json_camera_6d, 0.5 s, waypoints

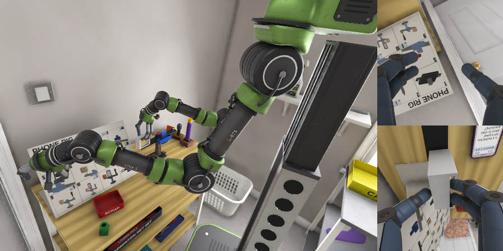R -251 59 1061, -28 93 23, 78 36 -52, 25, tips 0 -21 144, 12 21 146, -12 21 146. L -476 169 644, -59 55 59, -78 -18 -61, 62, tips 0 40 146, 12 -39 147, -12 -39 147. Base. Camera 776, 13 -87 -47
{"right": {"position": [-0.251, 0.059, 1.061], "rotation": [0.565, -0.038, 0.824, 0.777, 0.359, -0.517], "gripper": 0.025, "thumb": [0.000, -0.021, 0.144], "index": [0.012, 0.021, 0.146], "middle": [-0.012, 0.021, 0.146]}, "left": {"position": [-0.476, 0.169, 0.644], "rotation": [0.228, 0.817, -0.529, -0.776, -0.176, -0.606], "gripper": 0.062, "thumb": [0.000, 0.040, 0.146], "index": [0.012, -0.039, 0.147], "middle": [-0.012, -0.039, 0.147]}, "base": [0.000, 0.000, 0.000]}

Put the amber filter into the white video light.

{"right": {"position": [-0.222, -0.009, 1.101], "rotation": [0.747, 0.012, 0.665, 0.607, 0.396, -0.689], "gripper": 0.039, "thumb": [0.000, -0.028, 0.145], "index": [0.012, 0.028, 0.146], "middle": [-0.012, 0.028, 0.146]}, "left": {"position": [-0.475, 0.169, 0.643], "rotation": [0.229, 0.817, -0.530, -0.777, -0.175, -0.605], "gripper": 0.062, "thumb": [0.000, 0.041, 0.145], "index": [0.012, -0.039, 0.146], "middle": [-0.012, -0.040, 0.146]}, "base": [0.000, 0.000, 0.000]}
